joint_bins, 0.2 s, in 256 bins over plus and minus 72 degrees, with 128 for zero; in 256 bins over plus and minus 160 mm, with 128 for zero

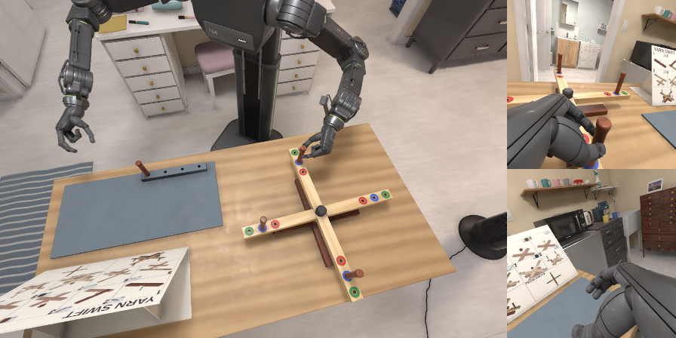R joints 80 54 -96 87 46 -17 110, 672 -212 171, 35 74 -58, 91 -43 0, 44, tips 12 11 104, 20 68 105, 5 68 105, -8 34 55, -17 33 50. L joints -47 36 46 128 72 -42 45, 365 401 133, 47 -62 -62, -79 -62 1, 5, tips 13 -27 104, 13 -50 106, 6 -37 52, -9 -36 47, -18 -35 43. Torso joints 739. Base. Camera 807 435 767, -44 -21 -88, -45 89 1

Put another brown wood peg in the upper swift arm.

128 128 128 128 128 128 128 140 128 128 128 128 128 128 128 128 128 128 128 128 128 128 128 128 128 128 128 128 128 128 0 128 128 128 128 128 128 128 128 128 128 128 128 128 128 128 128 128 128 128
